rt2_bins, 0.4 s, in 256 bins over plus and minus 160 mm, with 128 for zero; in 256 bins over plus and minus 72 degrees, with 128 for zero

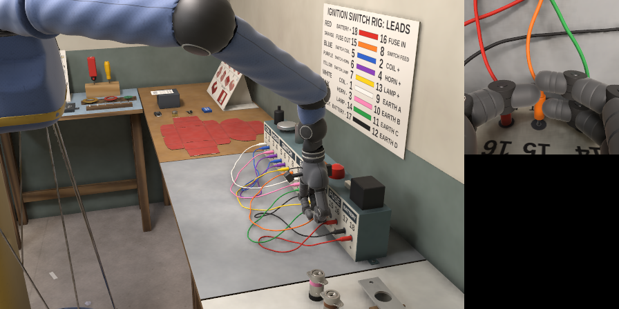R 813 -456 53, 6 -4 -100, 5 100 -4, 0, tips 0 -13 160, 15 3 160, -15 12 161. Base. Camera 274 -1563 737, 24 89 -37, 96 -27 -2

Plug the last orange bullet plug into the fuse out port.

0 139 127 129 128 128 128 255 128 131 126 128 126 127 128 126 126 128 128 128
